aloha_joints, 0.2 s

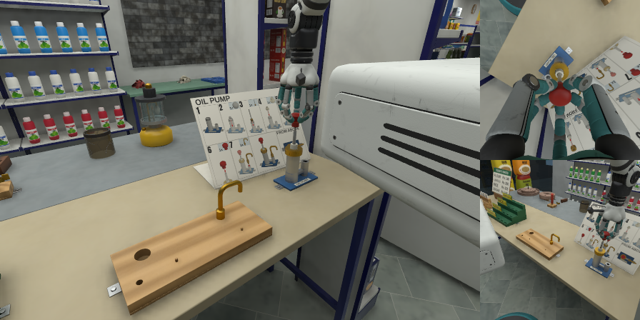R joints 5 40 98 1 41 -11, 616 -44 223, 0 1 -100, 100 9 0, 30, tips 0 -21 146, 20 -6 146, 13 19 146, -15 20 146, -22 -7 145. Torso joints 864. Camera -13 351 420, 86 -30 -42, -33 -94 -1
[0.086, 0.706, 1.716, 0.019, 0.716, -0.187, 0.19, 0.000, -0.021, 0.146, 0.020, -0.006, 0.146, 0.013, 0.019, 0.146, -0.015, 0.020, 0.146, -0.022, -0.007, 0.145, 0.864]

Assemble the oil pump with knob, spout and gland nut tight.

[0.087, 0.719, 1.716, 0.020, 0.703, -0.188, 0.10, 0.000, 0.015, 0.118, -0.025, 0.009, 0.100, -0.014, -0.019, 0.103, 0.014, -0.019, 0.103, 0.022, 0.007, 0.104, 0.864]
